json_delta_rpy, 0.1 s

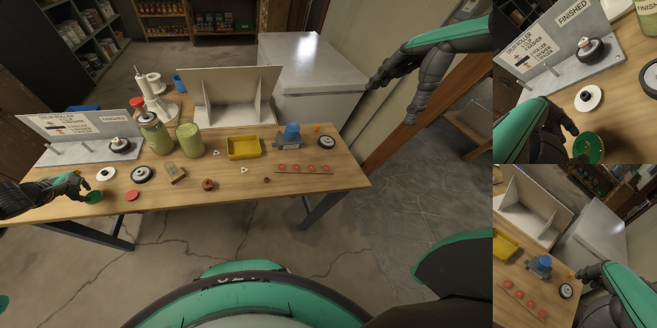R 376 -313 380, 0 0 -100, 100 0 0, 96, tips 15 -12 123, 21 106 124, 4 106 125, -13 107 122, -28 104 102. L 425 505 39, 5 2 -100, -93 -36 -6, 15, tips 15 -26 124, 15 -68 125, 6 -44 74, -10 -40 66, -22 -39 60. Base. Camera 118 -8 557, 59 -7 -81, -10 -99 1

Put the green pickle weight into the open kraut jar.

{"left": {"position": {"x": 0.1, "y": 0.0, "z": -2.3}}}
